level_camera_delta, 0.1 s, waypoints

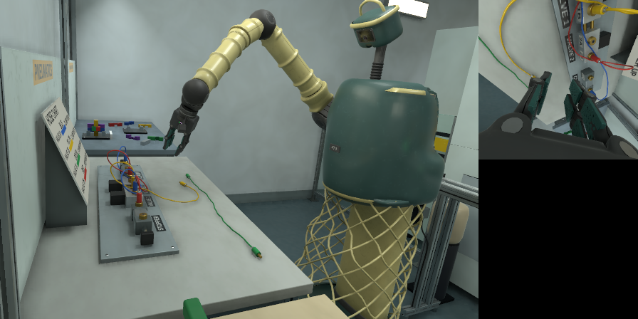R -214 261 1177, -33 88 33, -91 -39 15, 36. Camera 448, 2 24 97, 100 -10 0

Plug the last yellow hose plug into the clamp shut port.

R505506520515488497500
